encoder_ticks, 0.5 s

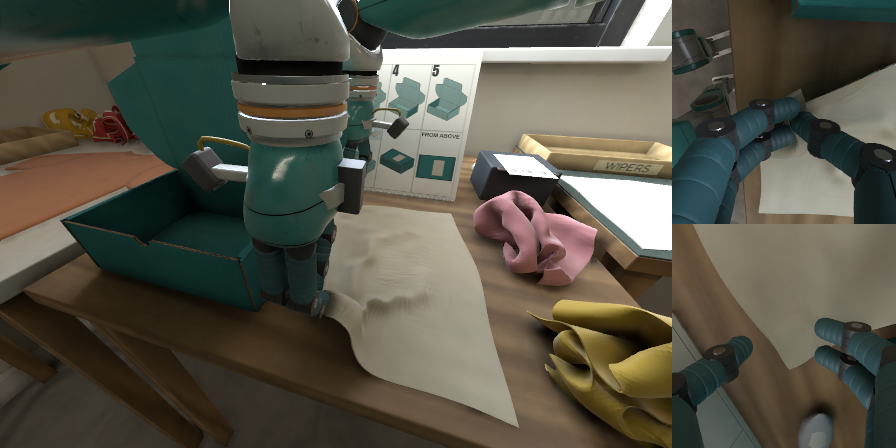R joints 94 26 -76 58 84 -80 -97, 584 -27 53, 1 2 -100, -86 51 0, 45, tips 0 -32 145, 12 30 146, -12 31 147. L joints 80 35 -69 119 -110 97 81, 336 26 64, 0 2 -100, 96 -29 0, 0, tips 0 14 144, 12 3 145, -12 2 145. Torso joints 447. Base. Head 0 35. Camera 193 0 245, 82 0 -57, 0 -100 0
3122,2341,1186,2711,3001,1142,944,45,0,-32,145,12,30,146,-12,31,147,2953,2445,1264,3406,800,3150,2971,0,0,14,144,12,3,145,-12,2,145,447,0,0,2048,2048,2446

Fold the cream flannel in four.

3121,2285,1179,2645,2998,1140,780,45,0,-32,145,12,30,146,-12,31,147,2953,2444,1264,3406,800,3149,2971,0,0,-3,135,12,16,138,-12,14,138,447,0,0,2048,2047,2445
